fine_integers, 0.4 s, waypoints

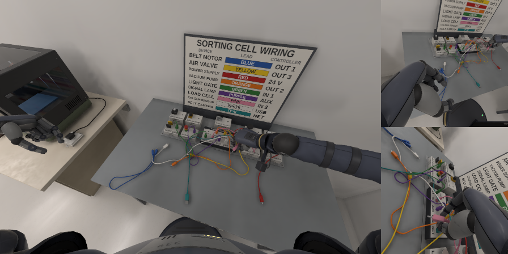R 458 -213 954, 23 0 -97, 64 76 15, 1, tips 15 35 124, 16 57 125, 6 45 63, -10 42 56, -22 41 51. L 341 411 1156, -41 -64 -65, -91 35 22, 17, tips 15 -25 124, 15 -70 126, 6 -43 74, -10 -40 66, -21 -39 60. Base. Head 0 50. Camera 127 0 1497, 64 0 -77, 0 -100 0
45820,-21260,95413,10212,27344,1160,123,1541,3498,12386,1589,5747,12503,636,4494,6315,-989,4216,5633,-2151,4149,5120,34140,41108,115595,13979,-18393,3616,1680,1485,-2493,12419,1511,-7001,12595,626,-4345,7403,-958,-3991,6581,-2146,-3916,5964,0,0,0,1,8811

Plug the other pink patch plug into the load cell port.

49004,-29894,96086,6514,24590,-197,37,1672,4934,11894,1807,4347,11949,631,4490,6297,-945,4100,5743,-2056,3990,5278,34110,41036,115598,13983,-18396,3611,1676,1455,-2483,12420,1510,-6973,12567,619,-4365,7399,-962,-3990,6587,-2123,-3931,5966,0,-2,3,-1,8808
